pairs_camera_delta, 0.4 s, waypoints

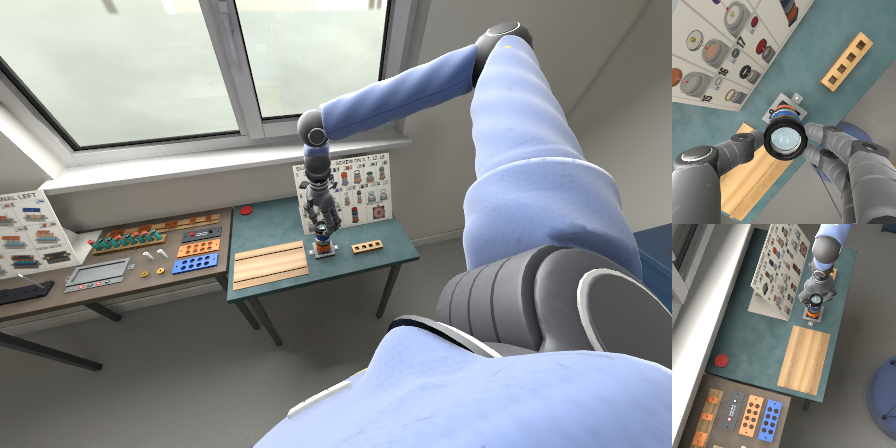R -53 3 829, 0 69 73, 74 49 -46, 48, tips 0 -36 176, 15 35 178, -15 35 178. Head -35 46. Camera 758, 0 -69 -72

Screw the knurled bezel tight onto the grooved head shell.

position x=+0 y=+0 z=+1 rotation rx=-0.1 ry=+31.3 rz=+32.7 grip=-15 thumb thumb_x=+0 thumb_y=+12 thumb_z=-2 index index_x=+0 index_y=-9 index_z=-2 middle middle_x=+0 middle_y=-9 middle_z=-2 | head pan=+0.1 tilt=+0.0
